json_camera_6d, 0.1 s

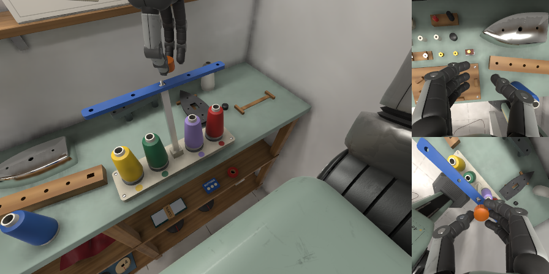R -71 -138 325, -2 60 80, 10 -79 60, 24, tips 0 -20 145, 23 15 146, 0 22 147, -23 15 145. L -541 129 318, -12 39 91, 91 -32 26, 39, tips 0 29 145, 23 -28 146, 0 -28 146, -23 -28 147. Base. Camera 482, 0 -63 -78
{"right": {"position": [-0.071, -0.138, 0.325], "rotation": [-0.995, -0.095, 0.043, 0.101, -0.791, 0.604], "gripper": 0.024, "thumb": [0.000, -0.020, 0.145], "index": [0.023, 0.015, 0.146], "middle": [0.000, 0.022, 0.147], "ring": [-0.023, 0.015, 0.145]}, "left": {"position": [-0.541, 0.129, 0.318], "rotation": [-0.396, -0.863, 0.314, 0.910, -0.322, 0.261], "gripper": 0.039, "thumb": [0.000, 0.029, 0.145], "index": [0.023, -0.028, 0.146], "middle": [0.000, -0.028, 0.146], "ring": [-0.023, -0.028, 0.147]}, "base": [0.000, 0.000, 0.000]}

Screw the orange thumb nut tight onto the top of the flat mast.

{"right": {"position": [-0.080, -0.131, 0.331], "rotation": [-0.995, -0.093, 0.045, 0.101, -0.781, 0.617], "gripper": 0.009, "thumb": [0.000, -0.015, 0.144], "index": [0.023, 0.015, 0.146], "middle": [0.000, 0.013, 0.144], "ring": [-0.023, 0.015, 0.145]}, "left": {"position": [-0.541, 0.129, 0.318], "rotation": [-0.396, -0.863, 0.314, 0.910, -0.322, 0.261], "gripper": 0.040, "thumb": [0.000, 0.029, 0.145], "index": [0.023, -0.028, 0.146], "middle": [0.000, -0.028, 0.146], "ring": [-0.023, -0.027, 0.147]}, "base": [0.000, 0.000, 0.000]}
